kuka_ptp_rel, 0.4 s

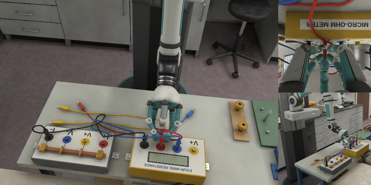R joints -24 57 115 12 -55 -38, 656 218 106, 87 20 -45, 22 66 72, 23, tips 0 -26 146, 25 -8 147, 9 8 145, 12 -17 93, -9 -5 145. Torso joints 786. Base. Camera 1047 287 739, -63 -22 -75, -34 94 1

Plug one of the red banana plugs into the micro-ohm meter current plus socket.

PTP_REL {A1 0.00, A2 1.38, A3 -0.69, A4 -0.10, A5 -0.65, A6 0.17}
GRIP(8.7)
